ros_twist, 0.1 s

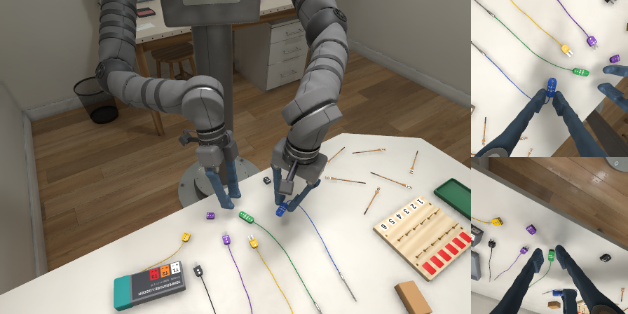R 652 -20 829, 33 16 -93, -83 53 -20, 26. L 695 107 849, 0 -4 -100, -67 -74 3, 14. Camera 1042 -61 1381, -69 10 -72, 14 99 -1

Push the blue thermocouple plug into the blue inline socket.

right_twist: {linear: {x: 0.023, y: -0.084, z: -0.006}, angular: {x: -0.22, y: 0.29, z: 0.40}}
right_gripper: {position: 0.026}
left_twist: {linear: {x: -0.016, y: -0.036, z: -0.021}, angular: {x: -0.01, y: 0.14, z: 1.26}}
left_gripper: {position: 0.000}
